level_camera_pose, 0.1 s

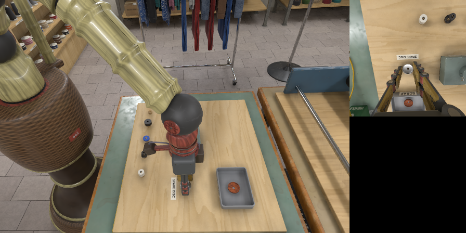R -3 579 306, 0 100 0, 2 0 100, 32. Camera 623, -4 71 71, 100 6 0
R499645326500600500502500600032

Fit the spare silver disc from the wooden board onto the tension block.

R499640327500600500502500600025
